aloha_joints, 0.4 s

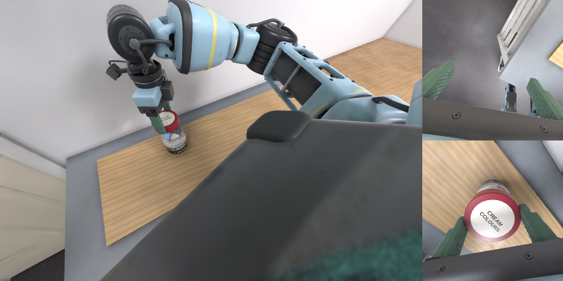R joints 120 38 -78 107 -86 102 -154, 484 -167 951, -1 -1 -100, 69 -72 0, 76. L joints 6 114 39 132 115 -85 53, 360 318 998, -1 0 -100, 0 -100 0, 110. Torso joints 360. Base. Head -46 54. Camera 181 -52 1251, 41 -42 -81, -72 -70 0
[0.113, 1.990, 0.682, 2.297, 2.011, -1.484, 0.930, 1.00, 2.094, 0.671, -1.355, 1.874, -1.508, 1.784, -2.696, 0.69, 0.360, 0.000, 0.000, 0.000, -0.800, 0.949]

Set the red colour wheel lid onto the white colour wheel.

[0.113, 1.989, 0.682, 2.296, 2.010, -1.485, 0.929, 1.00, 2.043, 0.706, -1.372, 1.925, -1.556, 1.740, -2.690, 0.62, 0.360, 0.000, 0.000, 0.000, -0.799, 0.948]
